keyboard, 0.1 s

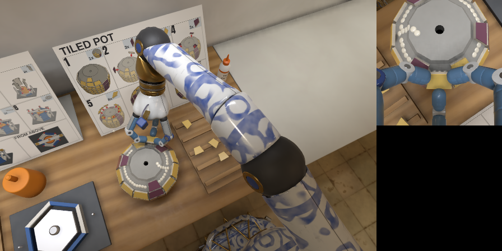R -70 575 208, -7 85 -52, -79 27 55, 22, tips 0 -20 132, 17 9 133, -16 9 133. Base. Camera 713, 5 91 40, 100 -5 0

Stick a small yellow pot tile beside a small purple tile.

> a1 f4 s2 x15
